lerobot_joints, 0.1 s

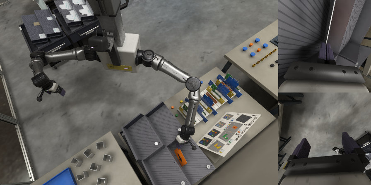R joints 113 68 -87 113 108 -109 49, 420 -361 451, 0 0 -100, 0 -100 0, 94. L joints 85 68 -116 74 122 -23 18, 587 546 116, 59 -21 -78, 38 -78 50, 1. Torso joints 265. Base. Camera 779 378 1385, -42 -15 -89, -18 98 -8
{"right_j1.pos": 113.0, "right_j2.pos": 67.9, "right_j3.pos": -86.9, "right_j4.pos": 113.2, "right_j5.pos": 108.2, "right_j6.pos": -108.7, "right_j7.pos": 48.6, "right_grip.pos": 100, "left_j1.pos": 84.8, "left_j2.pos": 68.4, "left_j3.pos": -116.5, "left_j4.pos": 74.2, "left_j5.pos": 121.7, "left_j6.pos": -23.5, "left_j7.pos": 17.8, "left_grip.pos": 1, "t1.pos": 264.5, "forward.pos": 0.0, "left.pos": 0.0, "turn_left.pos": 0.0}

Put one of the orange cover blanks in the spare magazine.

{"right_j1.pos": 113.0, "right_j2.pos": 67.9, "right_j3.pos": -86.9, "right_j4.pos": 113.2, "right_j5.pos": 108.3, "right_j6.pos": -108.6, "right_j7.pos": 48.6, "right_grip.pos": 100, "left_j1.pos": 83.6, "left_j2.pos": 68.2, "left_j3.pos": -115.7, "left_j4.pos": 73.9, "left_j5.pos": 122.4, "left_j6.pos": -22.7, "left_j7.pos": 16.8, "left_grip.pos": 43, "t1.pos": 264.6, "forward.pos": -0.1, "left.pos": 0.0, "turn_left.pos": 0.0}
